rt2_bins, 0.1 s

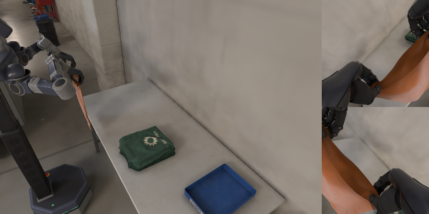R 391 -95 486, 3 1 -100, 97 26 3, 3, tips 18 42 122, 20 60 126, 4 60 126, -13 52 122, -28 55 109. L 391 110 503, 3 -1 -100, -97 26 -3, 0, tips 19 -47 121, 19 -62 126, 4 -56 125, -13 -52 121, -27 -54 109. Base. Camera 215 -1534 1231, 41 70 -59, 86 -51 -1

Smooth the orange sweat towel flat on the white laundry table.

0 128 128 128 128 128 128 255 128 128 128 128 128 128 128 128 128 128 128 128 128 128 128 128 128 128 128 128 128 255 128 128 128 128 128 128 128 128 128 128 128 128 128 128 128 128 128 128
